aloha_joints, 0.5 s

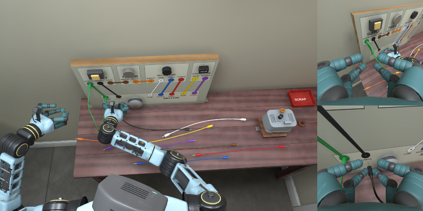R joints 45 -14 -63 70 -26 -84 163, 589 100 940, 88 -14 -46, -16 -99 0, 25, tips 19 -21 109, 19 21 110, -19 12 132, -19 -11 133. L joints -4 54 34 135 80 -69 89, 470 292 1139, 79 -45 -42, -49 -87 0, 25, tips 19 20 109, 19 -21 109, -19 -17 131, -19 17 131. Torso joints 688. Base. Camera 25 -70 1996, 46 -2 -89, -5 -100 0
[-0.065, 0.935, 0.591, 2.356, 1.400, -1.204, 1.545, 0.23, 0.019, 0.020, 0.109, 0.019, -0.021, 0.109, -0.019, -0.017, 0.131, -0.019, 0.017, 0.131, 0.782, -0.252, -1.107, 1.225, -0.450, -1.459, 2.839, 0.22, 0.019, -0.021, 0.109, 0.019, 0.021, 0.110, -0.019, 0.012, 0.132, -0.019, -0.011, 0.133, 0.688, 0.000, 0.000, 0.000]

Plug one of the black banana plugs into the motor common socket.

[-0.063, 0.936, 0.590, 2.356, 1.400, -1.204, 1.546, 0.23, 0.019, 0.020, 0.109, 0.019, -0.021, 0.109, -0.019, -0.017, 0.131, -0.019, 0.017, 0.131, 0.851, -0.287, -1.141, 1.124, -0.396, -1.451, 2.891, 0.23, 0.019, -0.021, 0.109, 0.019, 0.020, 0.110, -0.019, -0.001, 0.127, -0.019, 0.003, 0.127, 0.687, 0.000, 0.000, 0.000]
